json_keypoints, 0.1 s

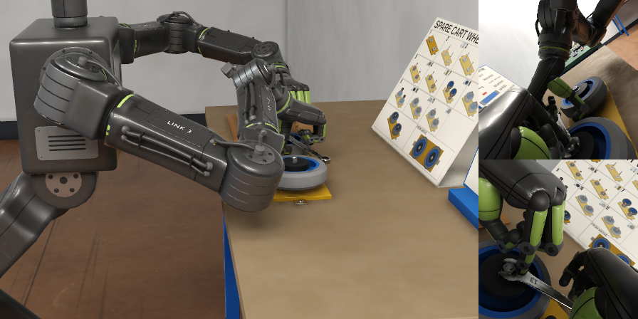R 462 47 36, 10 21 -97, 90 40 17, 26, tips 18 15 107, 17 70 108, 6 43 74, -10 40 66, -22 39 59. L 438 100 64, 8 -50 -86, -15 85 -50, 0, tips 21 -44 80, 18 -44 123, 6 -44 75, -10 -41 66, -22 -39 60. Base. Camera 209 -1454 508, 8 95 -31, 100 -9 -2
{"right": {"points": [450.4, 21.8, 152.4, 441.2, 37.5, 31.6, 482.9, 55.8, 39.6], "thumb": [18.0, 15.2, 107.3], "index": [17.5, 69.6, 107.8], "middle": [6.4, 43.3, 73.8], "ring": [-10.2, 40.3, 65.8], "little": [-21.6, 38.8, 59.3]}, "left": {"points": [427.9, 159.6, 167.6, 436.3, 108.5, 58.9, 439.3, 91.5, 69.0], "thumb": [21.1, -44.4, 80.1], "index": [17.8, -44.2, 123.0], "middle": [5.9, -43.6, 74.8], "ring": [-10.3, -40.6, 65.9], "little": [-22.3, -38.8, 60.0]}, "base": [0.0, 0.0, 0.000]}

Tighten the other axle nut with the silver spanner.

{"right": {"points": [450.0, 22.5, 152.3, 444.8, 40.0, 32.2, 478.7, 54.9, 38.8], "thumb": [17.0, 24.2, 106.3], "index": [17.4, 69.5, 107.8], "middle": [6.4, 43.1, 73.7], "ring": [-10.3, 40.4, 65.3], "little": [-21.4, 39.1, 59.1]}, "left": {"points": [427.1, 160.2, 164.0, 434.9, 109.6, 55.0, 437.8, 92.5, 65.0], "thumb": [21.4, -44.4, 80.2], "index": [19.7, -34.7, 119.0], "middle": [5.9, -43.6, 74.7], "ring": [-10.3, -40.7, 65.8], "little": [-22.3, -38.8, 60.3]}}
